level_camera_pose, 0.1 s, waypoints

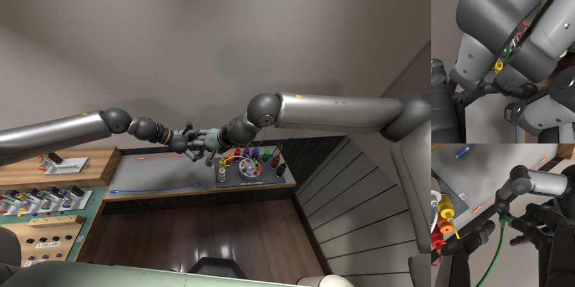R -39 432 393, -46 77 45, -82 -56 13, 23, tips 0 -21 145, 23 41 147, 0 20 147, -23 41 147. L -51 458 398, 77 63 15, 14 6 -99, 4, tips 0 13 129, 23 -89 140, 0 -8 131, -23 -89 140. Base. Camera 1513, 0 72 69, 100 0 0
R490608348454577545418444513023t500500500i500500500m500500500r500500500 L487615349577563515514506401004t500500500i500500500m500500500r500500500 B500500500

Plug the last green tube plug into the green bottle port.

R490608348454576545419443513020t500505500m500497500 L487615349576563515514506401000t500484488m500526476 B500501500
